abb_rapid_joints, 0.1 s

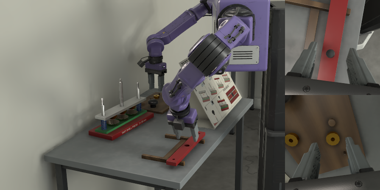R joints 97 87 50 113 57 71 -44, 375 -421 68, 0 0 -100, 80 -59 0, 46. L joints 89 73 42 137 63 46 -65, 232 167 67, -17 -42 -89, -93 37 0, 54. Torso joints 828. Base. Camera 234 1738 723, 9 -95 -30, -100 -8 -4
T_ROB_R: MoveAbsJ [97.2,87.1,50.4,112.6,57.3,70.7,-44.2], vmax, fine, tool0;
T_ROB_R: g_MoveTo 46.4;
T_ROB_L: MoveAbsJ [89.3,73.2,42.0,136.8,63.2,46.2,-65.2], vmax, fine, tool0;
T_ROB_L: g_MoveTo 53.8;
Set_torso [827.6];
Set_base [0.0,0.0,0.0];

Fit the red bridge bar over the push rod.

T_ROB_R: MoveAbsJ [97.1,86.9,50.3,112.5,57.3,70.3,-44.3], vmax, fine, tool0;
Set_base [-0.1,0.0,0.0];
